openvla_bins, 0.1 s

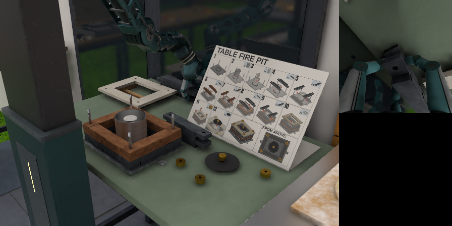R 102 -79 1491, 6 83 56, -96 -11 27, 41, tips 0 -24 150, 30 17 152, -25 14 151. Base. Camera 603, -2 -90 -44

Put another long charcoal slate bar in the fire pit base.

132 130 123 128 128 128 46 128 128 128 128 128 128 128 128 128 128 128 128
